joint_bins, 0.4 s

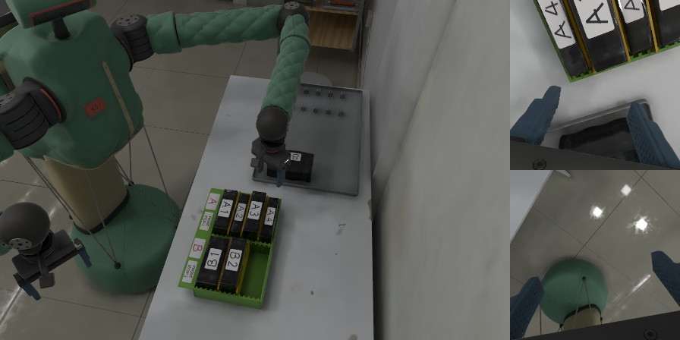R joints 108 92 -91 132 101 -103 59, 485 -498 234, 0 0 -100, -32 -95 0, 110. L joints 98 37 -95 110 96 -87 -31, 711 65 154, 0 0 -100, -97 24 0, 68. Torso joints 525. Camera 1077 -667 1104, -33 58 -75, 86 50 1

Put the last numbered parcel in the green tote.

128 128 128 128 128 128 128 255 127 143 130 133 127 125 61 172 127
